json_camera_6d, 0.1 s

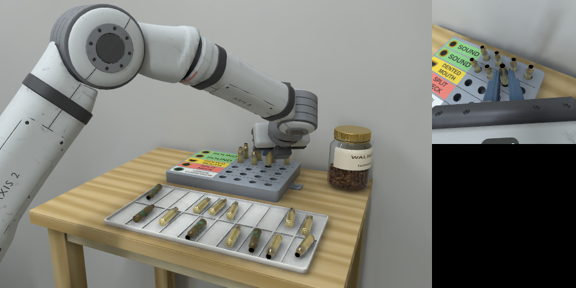R 125 14 933, -9 31 94, 99 -4 11, 12. Camera 355, 0 -96 -29
{"arm": {"position": [0.125, 0.014, 0.933], "rotation": [-0.067, -0.949, 0.309, 0.993, -0.035, 0.109], "gripper": 0.012}}

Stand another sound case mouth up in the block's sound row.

{"arm": {"position": [0.125, 0.016, 0.934], "rotation": [-0.067, -0.948, 0.310, 0.993, -0.035, 0.109], "gripper": 0.009}}
